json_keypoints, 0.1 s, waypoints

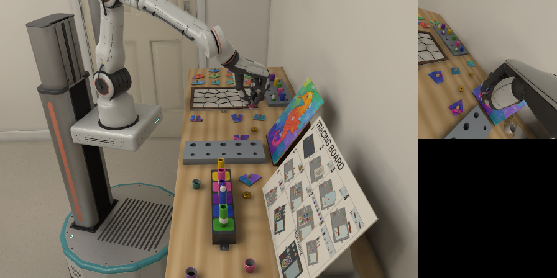R 620 4 181, 8 6 -99, 73 67 10, 5, tips 21 52 176, 34 77 178, 8 80 177, -14 61 79, -31 59 72. Base. Camera 833 -1225 766, -25 82 -52, 96 28 -2
{"arm": {"points": [610.6, -3.8, 300.0, 611.2, -4.6, 179.3, 629.6, 12.4, 182.0], "thumb": [21.0, 52.4, 176.4], "index": [33.8, 77.4, 178.3], "middle": [8.3, 80.4, 177.2], "ring": [-14.3, 61.2, 79.4], "little": [-31.3, 59.3, 72.3]}, "base": [0.0, 0.0, 0.000]}

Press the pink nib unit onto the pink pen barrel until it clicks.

{"arm": {"points": [605.3, -34.3, 300.2, 607.4, -35.3, 179.8, 622.9, -22.8, 181.6], "thumb": [22.7, 60.6, 173.8], "index": [32.2, 71.8, 176.2], "middle": [8.6, 77.0, 175.6], "ring": [-14.5, 61.6, 79.0], "little": [-30.2, 58.3, 73.0]}, "base": [-0.3, 0.1, 0.000]}
